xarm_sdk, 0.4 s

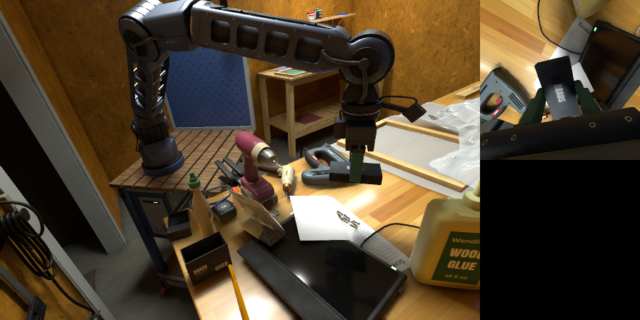R 499 720 1090, 0 1 -100, 100 -6 0, 49. Camera 979 650 1396, -81 -32 -49, -29 95 -14
arm.set_servo_cartesian([499.0, 720.0, 1090.3, -179.9, -0.3, 86.6])
arm.set_gripper_position(378)

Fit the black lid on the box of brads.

arm.set_servo_cartesian([573.0, 622.0, 1131.8, -180.0, 0.2, 101.6])
arm.set_gripper_position(356)
